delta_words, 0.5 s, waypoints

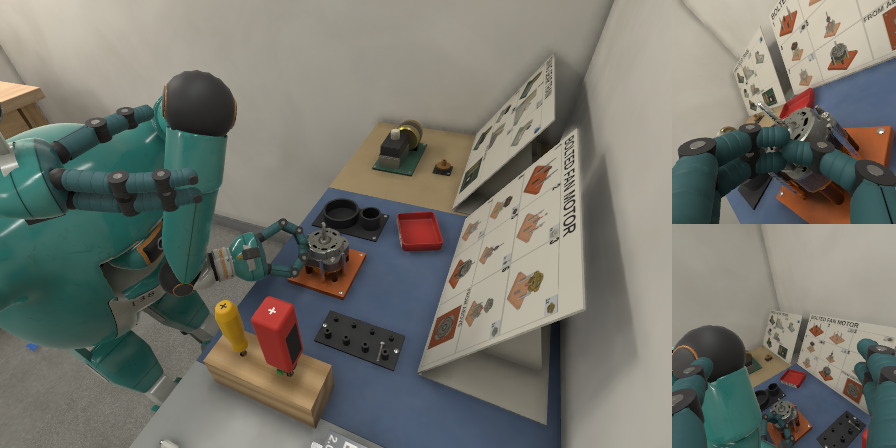R -196 175 334, 82 9 57, 55 16 -82, 126, tips 0 -75 146, 12 74 147, -12 74 147. L -88 487 507, 91 10 40, 22 70 -68, 0, tips 0 7 128, 12 -4 130, -12 -5 130. Base. Camera 1387, -4 66 75, 100 6 0

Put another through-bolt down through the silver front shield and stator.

R right 0 L left 1 down 1 near 2 tipaway 0t500498499i500500500m500502499 B500500500
